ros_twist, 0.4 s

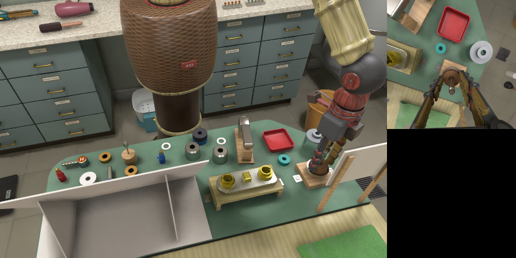R 743 162 71, 0 0 -100, -23 97 0, 44. Base. Camera 1041 -315 682, -65 25 -72, 39 92 -3

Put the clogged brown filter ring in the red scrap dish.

twist: {linear: {x: 0.000, y: 0.002, z: 0.020}, angular: {x: 0.00, y: 0.00, z: 0.00}}
gripper: {position: 0.041}
cmd_vel: {linear: {x: 0.000, y: 0.000}, angular: {z: 0.000}}
